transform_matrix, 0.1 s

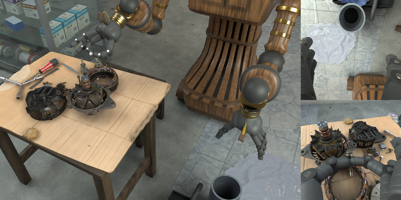R 606 -329 652, 85 -19 -49, -16 -98 11, 0, tips 0 -10 129, 23 78 145, 0 6 131, -23 78 145. L 579 237 456, 0 0 -100, 0 -100 0, 126, tips 0 76 145, 23 -74 147, 0 -74 147, -23 -74 147. Camera 1271 287 1242, -64 -37 -68, -48 88 -2
right matrix: 0.498 -0.157 0.853 0.606 0.019 -0.981 -0.191 -0.329 0.867 0.111 -0.486 0.652; gripper: 0.000; thumb: 0.000 -0.010 0.129; index: 0.023 0.078 0.145; middle: 0.000 0.006 0.131; ring: -0.023 0.078 0.145
left matrix: 1.000 0.000 -0.001 0.579 0.000 -1.000 0.001 0.237 -0.001 -0.001 -1.000 0.456; gripper: 0.126; thumb: 0.000 0.076 0.145; index: 0.023 -0.074 0.147; middle: 0.000 -0.074 0.147; ring: -0.023 -0.074 0.147

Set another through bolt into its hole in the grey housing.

right matrix: 0.412 -0.104 0.905 0.621 0.006 -0.993 -0.117 -0.280 0.911 0.053 -0.408 0.650; thumb: 0.000 -0.003 0.125; middle: 0.000 -0.004 0.125; ring: -0.023 0.079 0.145
left matrix: 1.000 0.000 0.000 0.579 0.000 -1.000 0.000 0.237 0.000 0.000 -1.000 0.456
